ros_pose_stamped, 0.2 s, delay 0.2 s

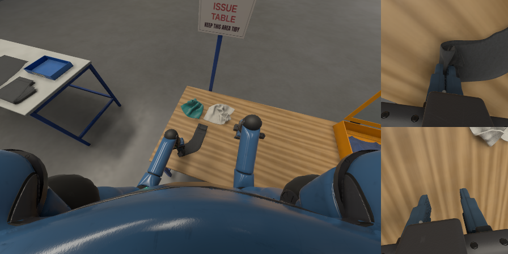R 449 -287 211, 27 -9 -96, 91 -31 28, 48. L 412 74 44, 2 -15 -99, 19 -97 15, 6. Base. Head 0 60. Camera 97 0 898, 50 0 -87, 0 -100 0
right_pose: {position: {x: 0.4492, y: -0.2874, z: 0.2112}, orientation: {x: 0.806, y: 0.574, z: 0.084, w: 0.116}}
right_gripper: {position: 0.0482}
left_pose: {position: {x: 0.4115, y: 0.0740, z: 0.0437}, orientation: {x: 0.992, y: 0.097, z: 0.005, w: 0.074}}
left_gripper: {position: 0.0064}
base: {forward: 0.0000, left: 0.0000, turn_left: 0.000}
head: {pan: 0.001, tilt: 1.048}

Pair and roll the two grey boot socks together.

right_pose: {position: {x: 0.4493, y: -0.2875, z: 0.2110}, orientation: {x: 0.806, y: 0.574, z: 0.084, w: 0.115}}
left_pose: {position: {x: 0.4143, y: 0.0622, z: 0.0525}, orientation: {x: 0.995, y: 0.098, z: -0.004, w: -0.033}}
left_gripper: {position: 0.0054}
base: {forward: 0.0000, left: 0.0001, turn_left: 0.000}
head: {pan: 0.003, tilt: 1.046}
